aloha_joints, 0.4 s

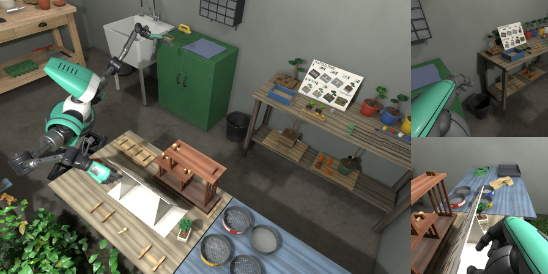R joints 79 109 -35 95 107 -63 47, 495 -533 1094, 44 47 -77, 76 -65 4, 14, tips 15 26 124, 15 67 126, 7 43 74, -10 40 66, -21 39 60. L joints 120 71 -42 73 68 -94 42, 550 533 1200, 44 -34 -83, -75 -64 -13, 96, tips 15 31 112, 21 -124 112, 4 -124 114, -12 -125 109, -29 -121 88. Torso joints 120. Base. Camera 847 -1292 2112, 3 72 -69, 100 3 9
[2.099, 1.231, -0.727, 1.268, 1.193, -1.642, 0.727, 1.00, 0.015, 0.031, 0.112, 0.021, -0.124, 0.112, 0.004, -0.124, 0.114, -0.012, -0.125, 0.109, -0.029, -0.121, 0.088, 1.381, 1.898, -0.611, 1.658, 1.866, -1.103, 0.829, 0.15, 0.015, 0.026, 0.124, 0.015, 0.067, 0.126, 0.007, 0.043, 0.074, -0.010, 0.040, 0.066, -0.021, 0.039, 0.060, 0.120, 0.000, 0.000, 0.000]

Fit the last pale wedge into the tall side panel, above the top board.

[2.099, 1.230, -0.727, 1.268, 1.192, -1.642, 0.728, 1.00, 0.015, 0.031, 0.112, 0.021, -0.124, 0.112, 0.004, -0.124, 0.114, -0.012, -0.125, 0.109, -0.030, -0.121, 0.088, 1.391, 1.991, -0.901, 1.654, 1.854, -0.850, 0.845, 0.15, 0.015, 0.026, 0.124, 0.015, 0.067, 0.126, 0.007, 0.043, 0.074, -0.010, 0.040, 0.066, -0.021, 0.039, 0.060, 0.120, 0.000, 0.000, 0.000]
